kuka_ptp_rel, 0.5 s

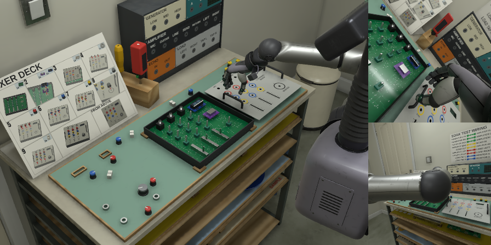R joints 134 90 46 111 -109 -56 32, 480 -357 122, 2 1 -100, 100 -9 2, 36, tips 13 15 105, 17 64 106, 3 63 106, -10 64 103. Torso joints 722. Base. Camera -30 743 970, 42 -65 -64, -84 -54 0

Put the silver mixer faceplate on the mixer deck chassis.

PTP_REL {A1 0.17, A2 0.75, A3 0.16, A4 0.22, A5 -0.04, A6 -0.24, A7 -0.50}
GRIP(36.7)
SET_base({forward 1.7, left 0.7, turn_left 0.01})
